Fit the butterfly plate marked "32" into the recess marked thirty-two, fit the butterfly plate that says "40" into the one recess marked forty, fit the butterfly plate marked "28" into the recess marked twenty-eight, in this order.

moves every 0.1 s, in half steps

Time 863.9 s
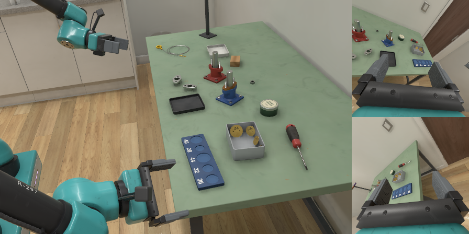C534 R490628371589525538520555419094 L442611532596523482489472405094

R500500500500500500460
R502502509496494497460
R508504522493482495460
R516508540488468489460
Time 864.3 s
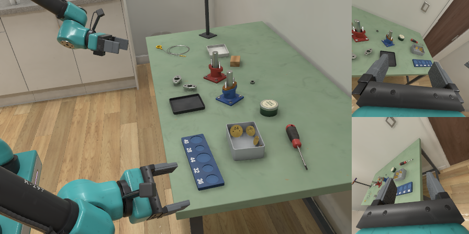C534 R491628374586524545529551419065 L442611532596523482489472405094

R522512555481456484500
R525516568475446481500
R528518575472438478500
R531522580470434476500
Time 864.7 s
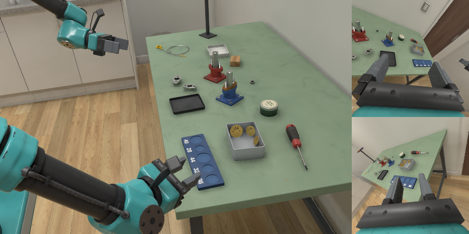C534 R496632389564523573567530432039 L442611532596523482489472405094

R529522581468434475500
R527522579468436475500
R527524579466438475500
R528526575464440474500
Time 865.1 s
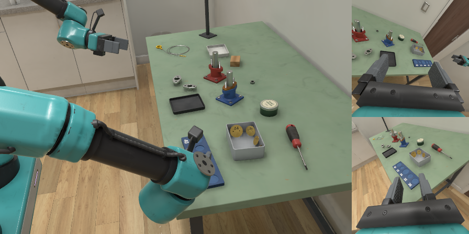C534 R502637406529533590595501468039 L442611532596523482489472405094

R527524577463438472500
R528526575463440472500
R528526573461442470500
R531528571460442467500
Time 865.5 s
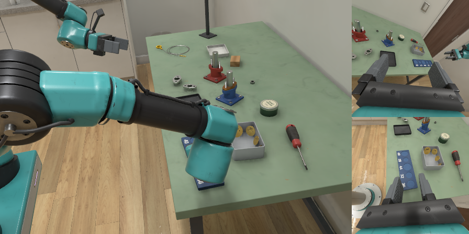C534 R508643422499555584596477517039 L442611532596523482489472405094

R532526572460444467500
R533526570460446467500
R535526570458446463500
R535528568459450461500
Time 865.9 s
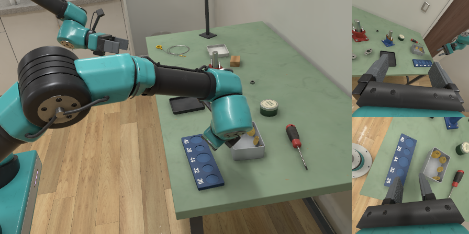C534 R515649437486579560572466561039 L442611532596523482489472405094

R537528569459452461500
R539526569459452459500
R541526569458454457500
R543524568458454453500
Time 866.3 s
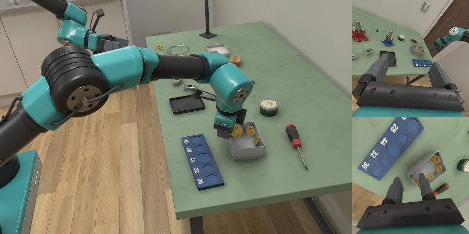C534 R524654452497596529534473590039 L442611532596523482489472405094

R543524568459456451500
R542522566462460454500
R539520561466466456500
R532514545475474464500
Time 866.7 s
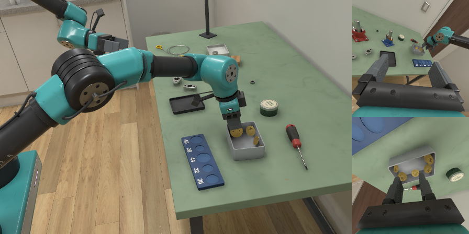C534 R532658466524597507501493600039 L442611532596523482489472405094

R523510535481480472500
R514508519489488484500
R504504509495496493500
R502502500
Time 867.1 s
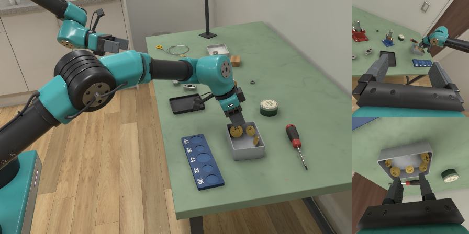C534 R535659470534594502493500600039 L442611532596523482489472405094

hold
hold
hold
hold
R513506496500500502500
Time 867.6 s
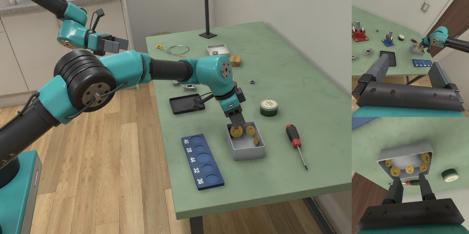C534 R535659469534594502493500600039 L442611532596523482489472405094

R529514496499502504500
R542524496499502504500
R547530497499502506500
R540534496501502506500
